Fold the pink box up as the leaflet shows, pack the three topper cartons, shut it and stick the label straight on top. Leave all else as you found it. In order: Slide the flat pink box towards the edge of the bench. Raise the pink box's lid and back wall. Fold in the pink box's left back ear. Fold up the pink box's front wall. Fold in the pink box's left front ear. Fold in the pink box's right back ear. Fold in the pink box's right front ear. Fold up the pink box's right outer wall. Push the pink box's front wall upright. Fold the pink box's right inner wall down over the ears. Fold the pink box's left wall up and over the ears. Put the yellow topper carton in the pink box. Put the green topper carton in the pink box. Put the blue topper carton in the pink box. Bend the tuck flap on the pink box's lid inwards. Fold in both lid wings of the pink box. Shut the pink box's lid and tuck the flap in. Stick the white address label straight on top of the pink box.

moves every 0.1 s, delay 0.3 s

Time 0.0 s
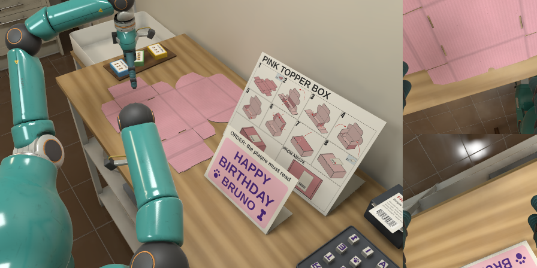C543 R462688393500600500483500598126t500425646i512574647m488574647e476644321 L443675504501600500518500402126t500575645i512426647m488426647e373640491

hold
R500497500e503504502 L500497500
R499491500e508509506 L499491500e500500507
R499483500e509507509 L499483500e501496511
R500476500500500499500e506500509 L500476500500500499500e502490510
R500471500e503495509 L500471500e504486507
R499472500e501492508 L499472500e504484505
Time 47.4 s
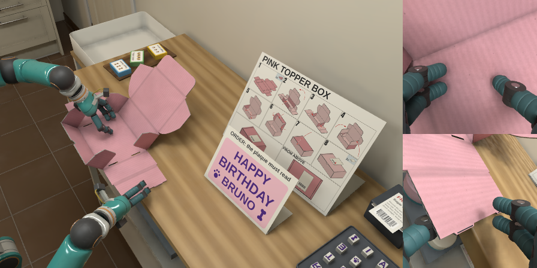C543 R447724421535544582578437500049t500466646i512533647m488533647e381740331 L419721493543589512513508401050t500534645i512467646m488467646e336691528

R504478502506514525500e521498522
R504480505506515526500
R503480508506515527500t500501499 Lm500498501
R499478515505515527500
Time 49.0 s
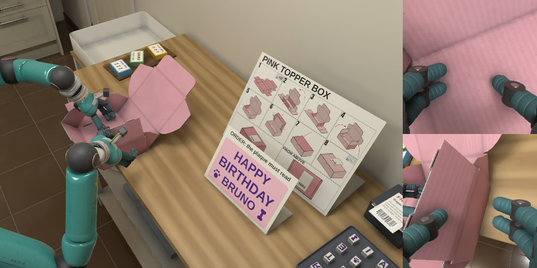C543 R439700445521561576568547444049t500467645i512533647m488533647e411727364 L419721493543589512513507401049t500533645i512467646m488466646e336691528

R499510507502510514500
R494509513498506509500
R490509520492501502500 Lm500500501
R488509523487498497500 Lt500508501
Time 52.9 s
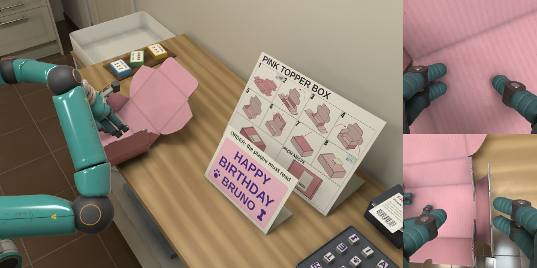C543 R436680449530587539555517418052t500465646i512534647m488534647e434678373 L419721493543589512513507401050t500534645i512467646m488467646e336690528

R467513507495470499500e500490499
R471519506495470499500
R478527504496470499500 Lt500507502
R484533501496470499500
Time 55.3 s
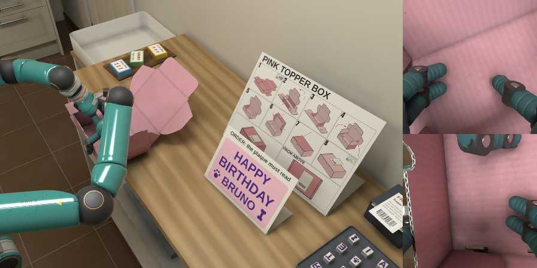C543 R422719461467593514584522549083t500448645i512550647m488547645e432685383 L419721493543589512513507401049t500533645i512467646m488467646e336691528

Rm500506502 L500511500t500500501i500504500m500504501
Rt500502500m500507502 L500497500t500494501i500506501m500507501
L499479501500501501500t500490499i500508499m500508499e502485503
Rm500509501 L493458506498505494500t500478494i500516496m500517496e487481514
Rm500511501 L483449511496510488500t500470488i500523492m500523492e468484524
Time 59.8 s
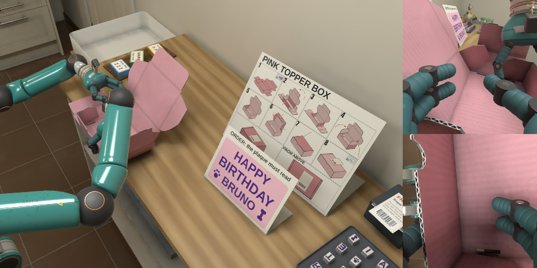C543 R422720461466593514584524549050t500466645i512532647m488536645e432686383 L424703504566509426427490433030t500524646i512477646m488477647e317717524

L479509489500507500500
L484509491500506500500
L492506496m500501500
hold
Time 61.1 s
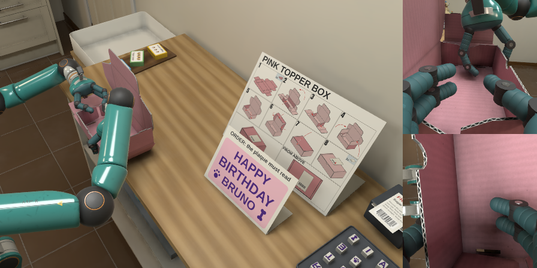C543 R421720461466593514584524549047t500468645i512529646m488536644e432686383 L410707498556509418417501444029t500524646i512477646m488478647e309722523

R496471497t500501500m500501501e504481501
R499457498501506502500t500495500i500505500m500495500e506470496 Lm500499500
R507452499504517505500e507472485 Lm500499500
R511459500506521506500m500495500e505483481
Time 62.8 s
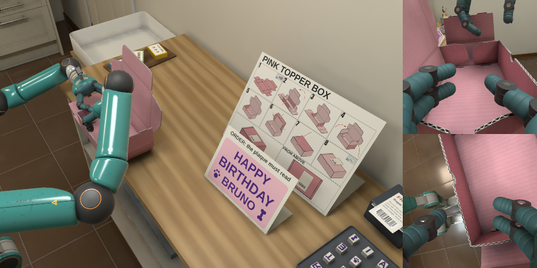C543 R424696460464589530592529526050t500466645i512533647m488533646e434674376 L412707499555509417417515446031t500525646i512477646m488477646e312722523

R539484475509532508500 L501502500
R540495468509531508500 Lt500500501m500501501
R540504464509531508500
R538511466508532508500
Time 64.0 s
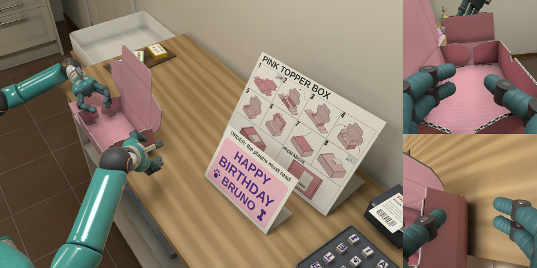C543 R458701438524561575543563435050t500466645i512533647m488533646e423676324 L412707499556509417417515446030t500524646i512477646m488477647e312722523

hold
hold
hold
hold
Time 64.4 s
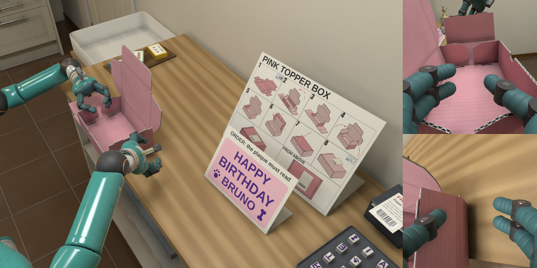C543 R458701438524561575542563435050t500466645i512533647m488533646e423676324 L412707499556509417417516446030t500524646i512477646m488477647e312722523

R500500500
R499499499 Lt500499499
hold
R499500500 Lm500500499
hold
Lt500501500
hold
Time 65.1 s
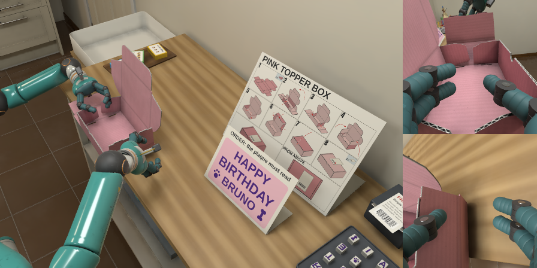C543 R458701438524561575542563435050t500466645i512533647m488533646e423676323 L412707499556509417417516446029t500523645i512477646m488477646e312722523

R500500502
R496501511499500500500 L500502500
R492501521498499500500 L500503500t500501501m500500501
R489499525498499501500
R488497525
R487498525500500501500 L500503500
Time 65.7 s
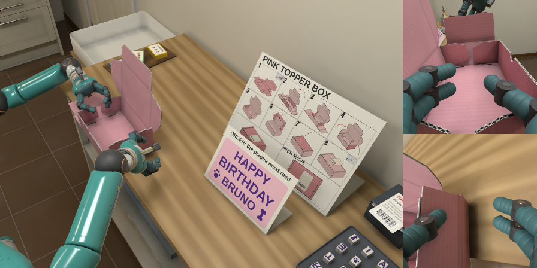C543 R457701440524562575542563435050t500466645i512533647m488533646e424677325 L412707499556509417417516446030t500524645i512477646m488477646e312722522

R486500525500499501500
R486502525500499501500
R487506524500499501500
R489510523499499501500
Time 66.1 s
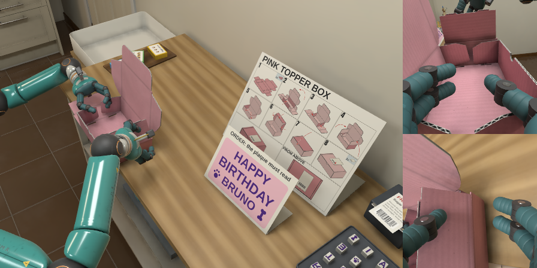C543 R452700451523563574542562434050t500466645i512533647m488533646e428681336 L412707499556509417417516446031t500524646i512477646m488477647e312722522

R492513521497499499500e504505523 Lt500499500
R497512515493500496500
R501510508489500492500t500500501
R502514505489501492500m500499500
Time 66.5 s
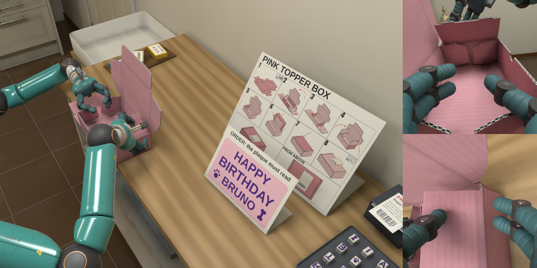C543 R446703462521564574542562434050t500466645i512533647m488533646e431686349 L412707499556509417417515446030t500524646i512477646m488477647e312722522

R503518505491501492500 Lt500501500
R502517504491502490500e500508517 Lm500500499
R500513504491503488500e499511520
R499508503494502492500e499508514
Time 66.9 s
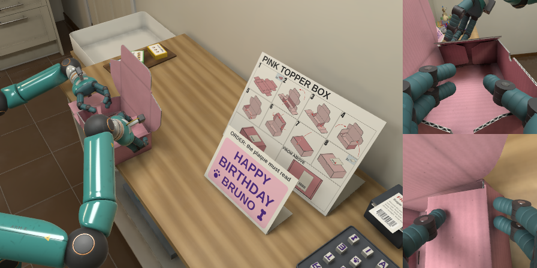C543 R447708465528571564547548426052t500465646i512533647m488534646e433685356 L412707499556509417417515446029t500523646i512477646m488477647e312722522

R500504501e500503505 Lm500499500
Rt500501499e500502501
Lt500502500
Lm500499501
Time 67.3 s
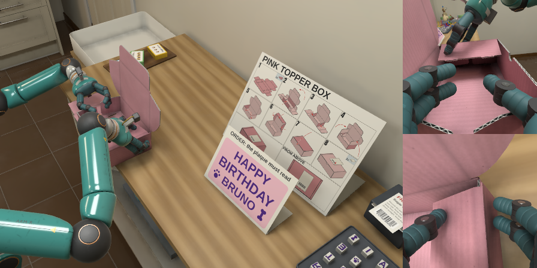C543 R447712466539573557551535421050t500466646i512533647m488533646e433688362 L412707499555509417417515446029t500523646i512477646m488478646e312722522

R501503500499500499500i500496500 Lt500497500i500504500m500503501
R501508501493501493500t500500501i500495500e498507514 L500503499499500501500t500494498i500504499m500503499
R501513502486501487500e495515526 L499504499498500502500t500483494i500512496m500512496
R501514502484501484500t500499500i500495500m500501500e493519529 L498504499497500503500t500475489i500519493m500519493
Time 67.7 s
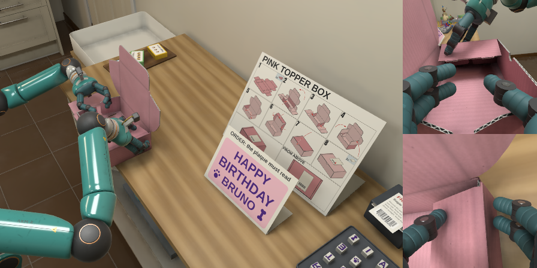C543 R447712466539573556551534421050t500466645i512533647m488533646e433688362 L412707499556509417417515446030t500524645i512477646m488477646e312722523

R501512500486501485500i500495500e492519525 L498504499497500503500t500480491i500516494
R501511498488501488500i500495500e495511518 Lt500492497i500508498m500509498
R501510498489500489500i500495500 L499503499499500502500t500506504i500498502m500500501
R502508498491500492500i500495500 L500503500t500510505i500495503m500496502
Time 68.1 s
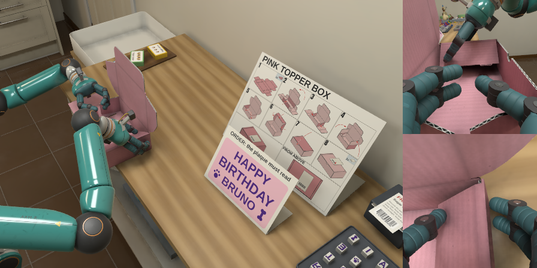C543 R447716467553574543554510416048t500465646i512528647m488533646e430695373 L411708499555509417417511446000t500505639i512491642m488489643e311722522

R502506498493500495500i500495500 Lt500511505i500493503m500495502
R502504498495500497500i500495500 Lt500509504i500493503m500495503
R502502498i500495500 Lt500507503i500494502m500495502
R502501498500500500500t500505500i500496499m500496500 Lt500505502i500496501m500495501
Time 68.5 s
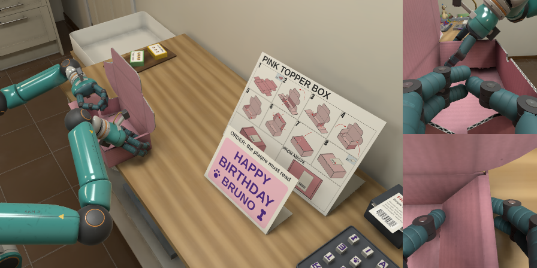C543 R448720465562571532553491416046t500465645i512522647m488534646e430695377 L411708498555509417417510446000t500508641i512491643m488490643e311722523

R502500498503500502500t500517497i500490496m500488498 Lt500504502i500497501m500496501
R502499497507500505500t500527492i500483493m500480495 Lt500504501i500497501
R503497497510500507500t500527491i500482492m500481495 Lm500497501
R502497497511500508500t500523492i500478492m500482495e497511482
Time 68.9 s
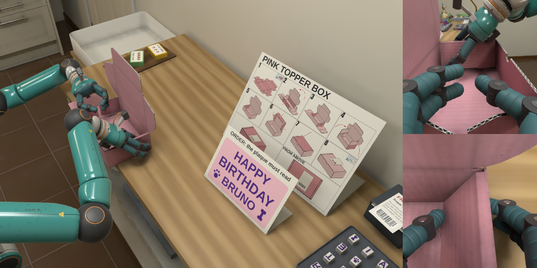C543 R449720465563571530553488416043t500465645i512518647m488533646e430696376 L411708498555509417417510446013t500515644i512484646m488485645e311722523

R502497498511500507500i500476491m500488497e494516485 L500503500t500502500
R502498499507500504500t500518494i500478493m500492499 Li500499500
Rt500511497i500485495m500497500 Lm500498500
Rt500511496i500486495m500497500
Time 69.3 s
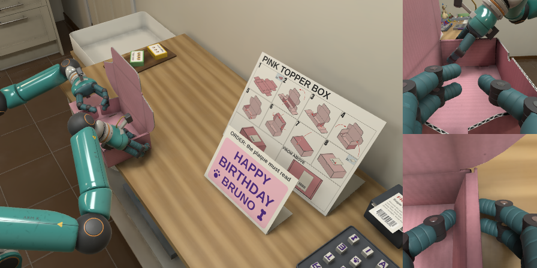C543 R449719464557572539554503416019t500478643i512514644m488515642e429698371 L411708498555509417417509446018t500518645i512482646m488484646e311722523

Rt500511495i500485493m500495498
R498501502499499500500t500513494i500483492m500493497 Lm500498501
R497503503494499495500m500493497
R495505505489499490500t500516493i500479491m500489496
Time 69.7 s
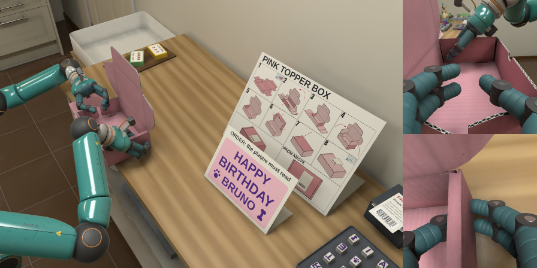C543 R450719463555571543553510416006t500485642i512507644m488511642e428701368 L411708498555509417417509446019t500519645i512482646m488483646e311722523

R495506506487499487500
R496506505487499487500t500516493i500478490
R497504504491499492500t500517492i500476488 Lt500501501
Rt500516493i500474487
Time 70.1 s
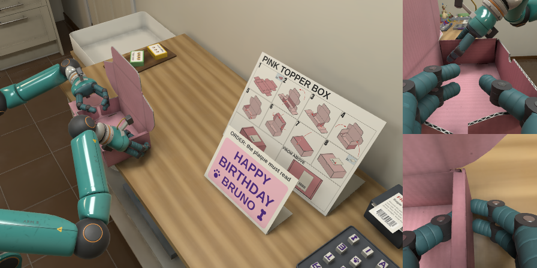C543 R450720463560571538553500415004t500486642i512507644m488508642e428700372 L411708498555509417417509446020t500519645i512481646m488482646e311722523

R498502502502499503500m500491496
R499501501506499507500
R500499500508499508500
R500498499508499508500
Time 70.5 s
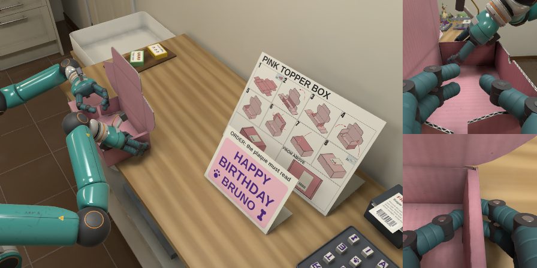C543 R449720464568567529552484416003t500487642i512509646m488507642e428699377 L411708498555509417417509446020t500519645i512481646m488482647e311722523

R500497499508499509500e501501487
R501497499507499508500
R500498500505500505500t500518491i500478488m500490495
R500499500
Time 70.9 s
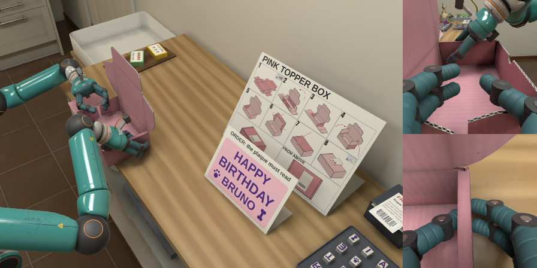C543 R449720464561570537553498415003t500486643i512506646m488507642e428701373 L411708498555509417417509446021t500519646i512481646m488482647e311722523

hold
Rt500514494i500483492m500494497
R500500501499499499500t500510496i500488495m500497498
R500501500496499496500t500507497i500490496m500498499 L502503499
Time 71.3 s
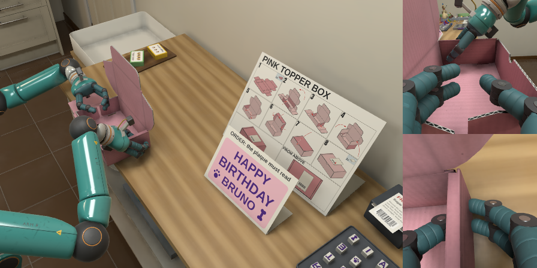C543 R449719463556571543553509416004t500485644i512505646m488507642e428702369 L411708498555509417417509446021t500519646i512481646m488482647e311722523

R500501500493499492500t500506498m500499500 L503503497
R500502500491499489500t500506498i500489495 L504503496
R499504501491499487500t500509497i500486494m500498499 L503503496
R499507500494499487500m500499500 L502502497
R499508500497499489500t500510497e500500502 L501501498
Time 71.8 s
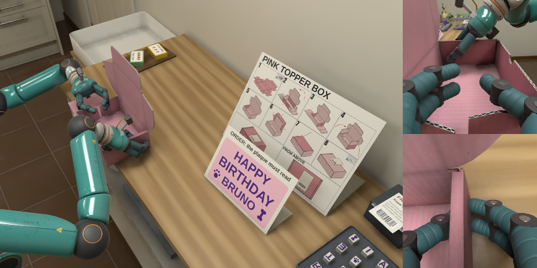C543 R449719463561570538554499416005t500484644i512506646m488507642e428701372 L412708498555509417417509446021t500520646i512481646m488482647e311722522

R500509500500500495500t500509497i500484493 L501500499
R500512500503500498500m500500501
R500514499
R500515499502500497500t500511495i500486494e494515495
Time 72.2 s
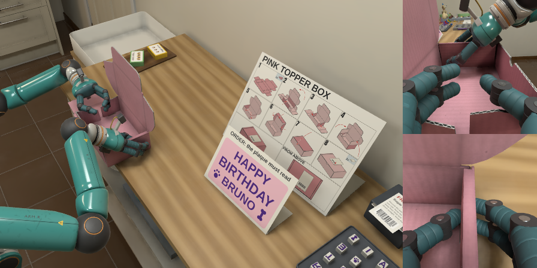C543 R449720463570562534554484417005t500484644i512507647m488507642e428700374 L412707497555509417417509446021t500520646i512481646m488482647e312722522

Re493516495
R500515499t500510496
Ri500486494
hold
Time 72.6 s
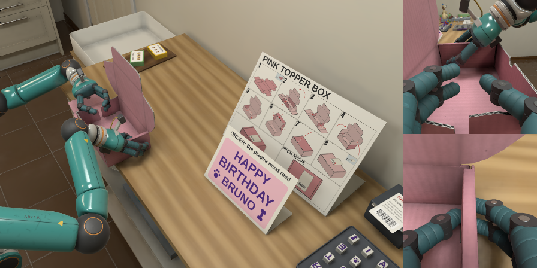C543 R449720463569563535554487417005t500485644i512507648m488507643e428702374 L412707496555509417417509446021t500520646i512481646m488482647e312722522

L501500501
R501512499 L501492500t500504500i500496500m500496500
R501509499 L499484502t500510500i500490500m500490500
R501506499 L485483509t500514500i500487500m500487500
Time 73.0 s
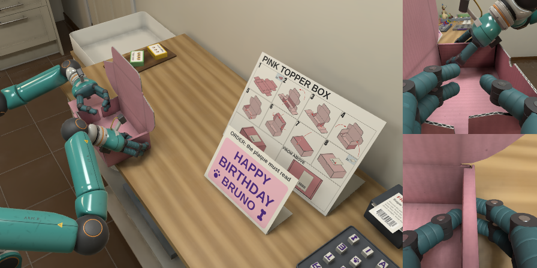C543 R449720464569564535554487417005t500485644i512507648m488507644e427702374 L412707496555509417417509446021t500520646i512481646m488481647e312722522

R500504499 L470488517500499499500i500489500m500489500
R498504498 L462492518504497499500i500493500
R496504496 L462495516509493498500
R493505494501499497500 L463500514514488496500
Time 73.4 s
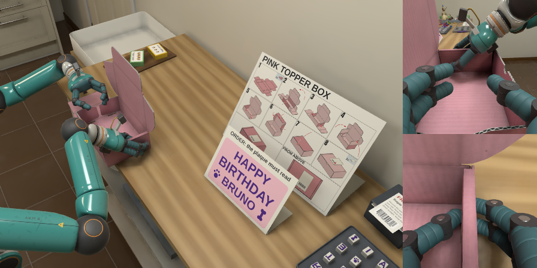C543 R449720463569563535554486417005t500485644i512507648m488507643e427702374 L408702499555509417417509445041t500530646i512472646m488472647e310721524

R492506494 L463503512518485495500
R493506495501499498500 L464504510520484495500
R495506496 L468504509519485496500
R497506497501499498500 L480503506512490497500
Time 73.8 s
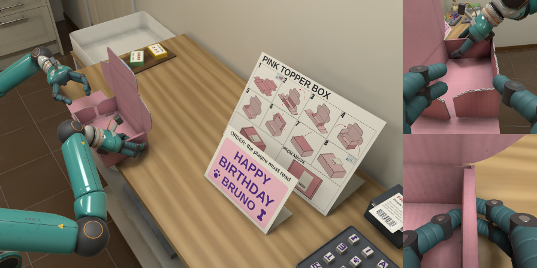C543 R447720462570562536555486417005t500485644i512507648m488507644e427703373 L390701507569521431428525435050t500534646i512467646m488467647e285721528

L493501502
R500506498
hold
hold
